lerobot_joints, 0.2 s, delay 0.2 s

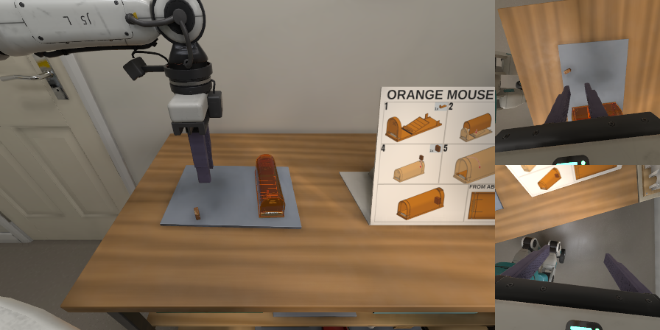R joints -11 135 38 87 -44 108 -156, 370 -348 1098, 0 0 -100, 0 -100 0, 128. L joints 133 51 -115 108 -63 91 -13, 413 246 926, 1 0 -100, 90 44 1, 34. Torso joints 204. Base. Head 24 37. Camera 149 35 1187, 73 32 -61, 40 -92 0
{"right_j1.pos": -11.0, "right_j2.pos": 135.2, "right_j3.pos": 37.5, "right_j4.pos": 86.8, "right_j5.pos": -44.2, "right_j6.pos": 108.0, "right_j7.pos": -155.7, "right_grip.pos": 100, "left_j1.pos": 133.1, "left_j2.pos": 50.5, "left_j3.pos": -115.2, "left_j4.pos": 107.5, "left_j5.pos": -62.7, "left_j6.pos": 91.3, "left_j7.pos": -12.7, "left_grip.pos": 27, "t1.pos": 204.2, "forward.pos": 0.0, "left.pos": 0.0, "turn_left.pos": 0.0, "pan.pos": 23.7, "tilt.pos": 37.3}

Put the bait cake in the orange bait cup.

{"right_j1.pos": -10.9, "right_j2.pos": 135.2, "right_j3.pos": 37.5, "right_j4.pos": 86.8, "right_j5.pos": -44.3, "right_j6.pos": 108.1, "right_j7.pos": -155.7, "right_grip.pos": 100, "left_j1.pos": 136.2, "left_j2.pos": 56.7, "left_j3.pos": -118.7, "left_j4.pos": 116.7, "left_j5.pos": -63.8, "left_j6.pos": 90.2, "left_j7.pos": 8.2, "left_grip.pos": 27, "t1.pos": 203.7, "forward.pos": 0.0, "left.pos": 0.0, "turn_left.pos": 0.0, "pan.pos": 23.6, "tilt.pos": 37.3}
